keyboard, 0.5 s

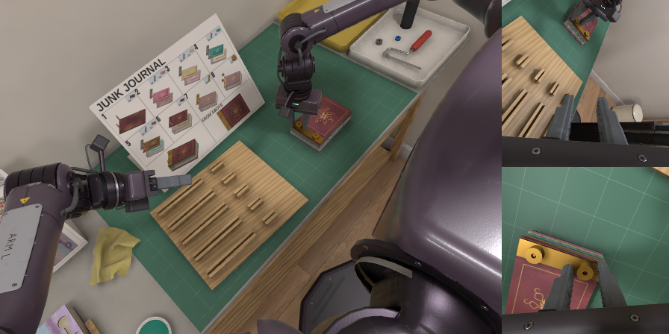R 34 771 600, 0 100 0, -95 0 32, 28. L -218 582 330, 73 57 39, 68 -67 -29, 26. Base. Camera 831, -11 85 51, 99 13 0

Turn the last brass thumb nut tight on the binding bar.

R> q56
